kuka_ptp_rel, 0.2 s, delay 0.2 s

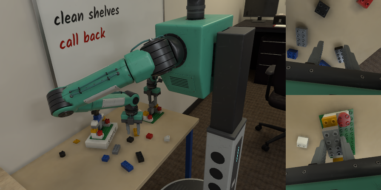R joints 64 46 -104 108 -120 66 -23, 458 -212 90, -1 0 -100, -100 -7 1, 31. L joints 64 41 -114 127 47 -72 35, 324 153 112, 1 0 -100, -88 -47 0, 44. Torso joints 773. Base. Camera -375 888 817, 58 -69 -43, -79 -62 -6

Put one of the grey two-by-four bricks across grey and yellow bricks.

R: PTP_REL {A1 -0.31, A2 -0.13, A3 -0.08, A4 -0.35, A5 -0.25, A6 -0.29, A7 -0.03}
R: GRIP(0.0)
